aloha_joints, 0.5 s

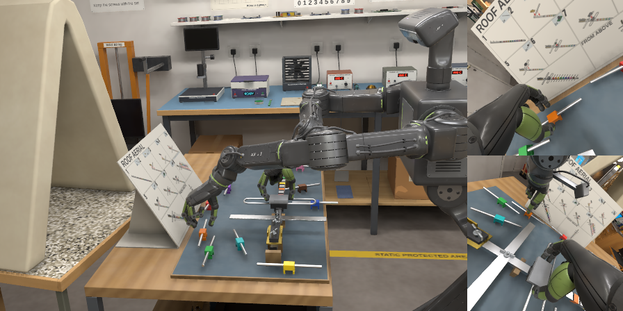R joints 88 12 -94 103 50 -86 95, 476 48 93, -1 3 -100, 100 -1 -1, 57, tips 15 9 124, 24 80 125, 7 80 125, -10 43 56, -22 42 51. L joints 93 25 -109 62 70 -48 54, 687 174 63, 0 -1 -100, -100 -6 0, 32, tips 15 -23 124, 24 -70 125, 6 -70 125, -10 -41 66, -21 -39 59. Torso joints 407. Base. Camera 378 1431 683, 15 -94 -31, -99 -14 -5
[1.617, 0.429, -1.911, 1.088, 1.229, -0.844, 0.948, 0.33, 0.015, -0.023, 0.124, 0.024, -0.070, 0.125, 0.006, -0.070, 0.125, -0.010, -0.041, 0.066, -0.021, -0.039, 0.059, 1.535, 0.208, -1.646, 1.790, 0.881, -1.502, 1.650, 0.59, 0.015, 0.009, 0.124, 0.024, 0.080, 0.125, 0.007, 0.080, 0.125, -0.010, 0.043, 0.056, -0.022, 0.042, 0.051, 0.407, 0.000, 0.000, 0.000]

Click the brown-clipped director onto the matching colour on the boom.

[1.617, 0.428, -1.911, 1.086, 1.229, -0.844, 0.947, 0.33, 0.015, -0.023, 0.124, 0.024, -0.070, 0.125, 0.006, -0.070, 0.125, -0.010, -0.041, 0.066, -0.021, -0.039, 0.059, 1.587, 0.465, -1.576, 1.977, 0.993, -1.317, 1.261, 0.68, 0.015, 0.007, 0.124, 0.024, 0.087, 0.125, 0.007, 0.087, 0.125, -0.010, 0.041, 0.062, -0.022, 0.040, 0.056, 0.407, 0.000, 0.000, 0.000]
